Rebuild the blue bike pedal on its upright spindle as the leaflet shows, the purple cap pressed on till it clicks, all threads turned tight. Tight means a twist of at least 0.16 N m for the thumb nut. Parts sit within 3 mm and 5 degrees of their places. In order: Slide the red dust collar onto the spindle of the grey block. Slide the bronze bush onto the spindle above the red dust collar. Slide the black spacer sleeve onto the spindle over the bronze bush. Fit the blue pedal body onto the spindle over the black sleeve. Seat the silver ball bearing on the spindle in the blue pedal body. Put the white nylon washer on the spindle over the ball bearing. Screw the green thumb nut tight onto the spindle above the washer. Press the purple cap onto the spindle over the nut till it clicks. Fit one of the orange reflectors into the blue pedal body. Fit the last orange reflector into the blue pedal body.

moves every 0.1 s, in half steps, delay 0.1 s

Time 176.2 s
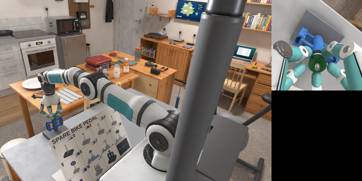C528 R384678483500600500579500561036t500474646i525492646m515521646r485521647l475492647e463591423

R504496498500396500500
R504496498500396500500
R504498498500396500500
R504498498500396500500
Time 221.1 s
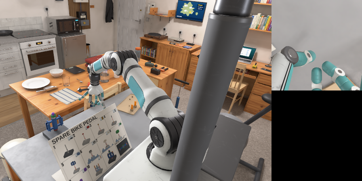C528 R444677520500600499551500586018t500483647i611464631m510514647r490514646l388464629e492571441

R593524553502494500500
R593526553500494500500
R592526555500494500500
R593526553500494500500
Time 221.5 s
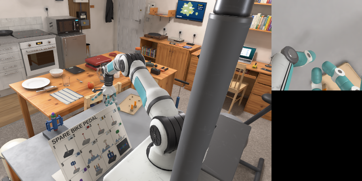C528 R464683532500600500547501588018t500483647i611464631m510514647r490514646l388464629e501576448

R591526553502494498500
R585526548502496498500
R564518536500496500500
R540510521
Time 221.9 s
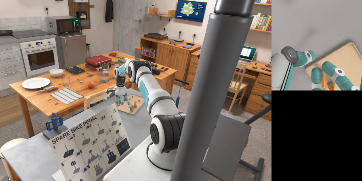C528 R483689544500600500543500590018t500483647i611464631m510514647r490514646l388464629e510587454

R517504508
R506500501
hold
hold
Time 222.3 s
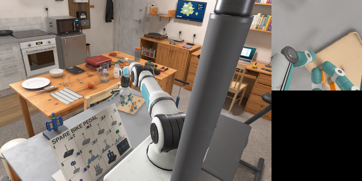C528 R489691547500600499542501591018t500483647i611464631m510514647r490514646l388464629e513592455

hold
hold
R496496496
hold
R498496496
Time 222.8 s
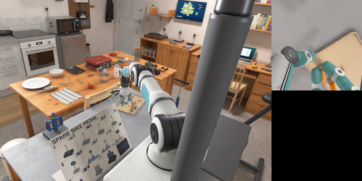C528 R488691547500600499542501591018t500483647i611464631m510514647r490514646l388464629e513592455

hold
hold
hold
B500495500
B500483500
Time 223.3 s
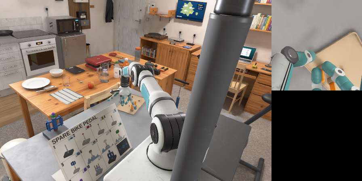C528 R488691547500600499542500591018t500483647i611464631m510514647r490514646l388464629e513592455

B499468500
B498455500
B498448500
B499447499
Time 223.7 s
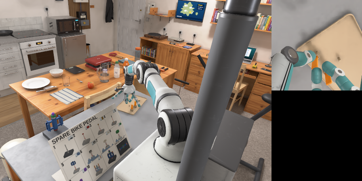C528 R496691556500600500542500591018t500483647i611464631m510514647r490514646l388464629e520592464

B499453499
B499463500
B499476500
hold
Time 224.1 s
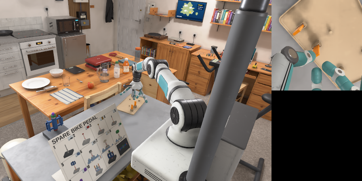C528 R511691574500600499542501591018t500483647i611464631m510514647r490514646l388464629e534591480

hold
hold
hold
hold
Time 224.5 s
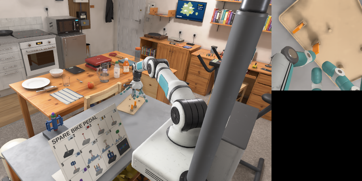C528 R510690573500600500542500591018t500483647i611464631m510514647r490514646l388464629e535591482

hold
hold
R498496496
hold
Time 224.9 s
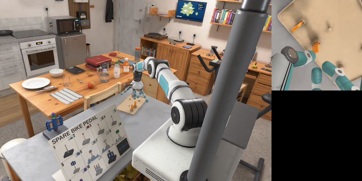C528 R511691574500600499542501591018t500483647i611464631m510514647r490514646l388464629e535592482

hold
R500510496
R501524494
R501532494
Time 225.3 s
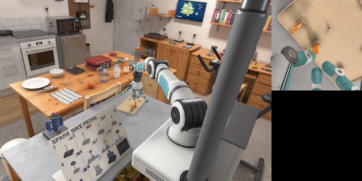C528 R511693574500600499542501591018t500483647i611464631m510514647r490514646l388464629e535592482

R500530496502502500500
R503530494
R500524496
R500512496
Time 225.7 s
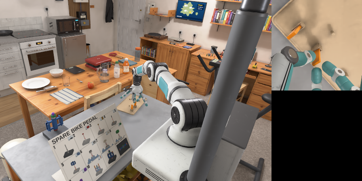C528 R511700573500600500543500590018t500483647i611464631m510514647r490514646l388464629e535596482

R500502496
hold
hold
Rt500502500m499498500r501499500
Rt500505500m497496500r503496500
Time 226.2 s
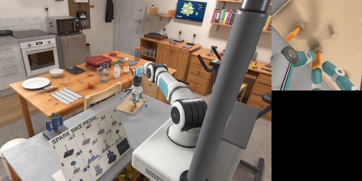C528 R511701573500600500543500590018t500483647i611464631m510514647r490514646l388464629e535598482

Rt500505500m497496500
Rt500505500m497495500r503496500
Rt500505500m497495500r503496500
Rt500505500m496495500r503496500
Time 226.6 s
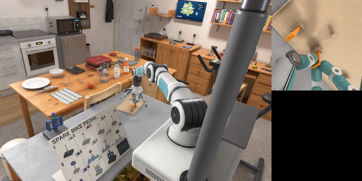C528 R511701573500600500543500590008t500489647i611464631m507510647r492510647l388464629e535598482

Rt500500499m496495501r504495500
Rt500503498i501499499m497496497r503497498l500500501
Rt500507495i499500501m495494494r504495495l503501503
Rt500509496i495502504r505496495l506502505
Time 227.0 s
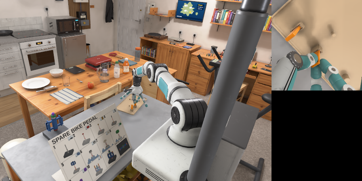C528 R511701573500600500543500590005t500489647i611464631m506507649r493507648l387464629e535598482

Rt500509496i492503506m495494495r505495496l506502505
R500486498i494502505l506502505
R500476498i494502505r505494496l506502505
R500468496t500507496i494502504l506502504
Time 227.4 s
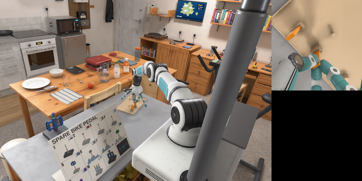C528 R511699574500600500543500590004t500491647i604466636m506508648r493508647l394466635e535597482

R499466494i494502504l506502504
R481462486m495494496l507502504
R461464471502502502500i495501503r505493495l507502504
R437460457504504502500l507502504
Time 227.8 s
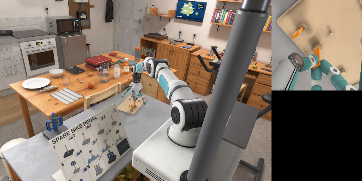C528 R508693572500600500543500590004t500492647i598468641m506508648r493508647l402468640e534590482

R422458447504504502500i496501502l506502503
R414458442504504502500r505494496l506502503
R414462442504506504500
R414464440504506504500i498501501
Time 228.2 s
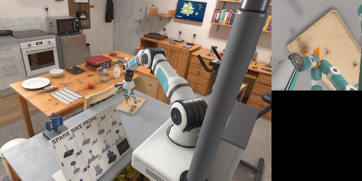C528 R491684561498600503546498589004t500492647i593469643m506508648r493508647l410471644e527575476

R414464440504506504500
R412464442504506504500i497501501r506493495
R412464442504506504500
R414466442504506504500i498501501m495495496
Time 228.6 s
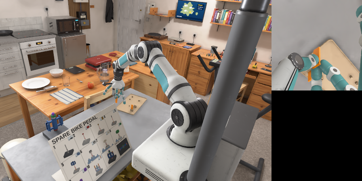C528 R472677549495600507551497586004t500492647i591470644m506508648r494508647l411471645e519565468

R414466442504506504500
R414468442504506504500
R412466442504506504500
R414468442504506504500
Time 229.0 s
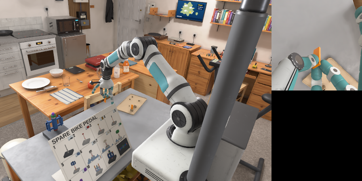C528 R453670536493599510555496584004t500492647i590471645m506508648r494508647l411471645e512559459

R414468442504504504500
R414470442504504504500
R414468442504506504500
R414468442504506504500
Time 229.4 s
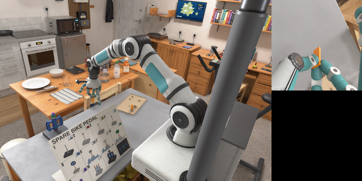C528 R434664524490599513558495581004t500492647i589471645m506508648r494508647l411471645e505556452

R414468442503504506500
R416468444503504506500
R421470449502504504500
R442478461502504502500
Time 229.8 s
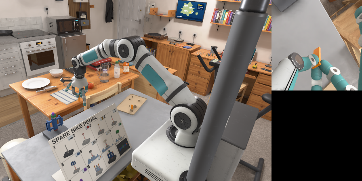C528 R415657512487598516561495579004t500492647i589471645m506508648r494508647l411471645e498556444

R463486476
R485492488
hold
R504498500
